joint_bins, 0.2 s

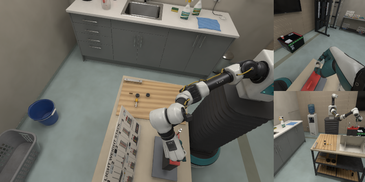R joints 52 55 66 85 -103 -9, 486 -491 382, -15 51 -85, 96 28 0, 10, tips 15 28 124, 16 62 126, 7 45 62, -10 43 56, -22 42 51. Torso joints 410. Base. Camera 687 -712 1048, -60 -5 -80, -17 98 7

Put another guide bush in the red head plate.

121 129 129 130 133 125 0 128 128 128 128 128 128 128 128 128 128 128 128 128 128 128 128 128 128 128
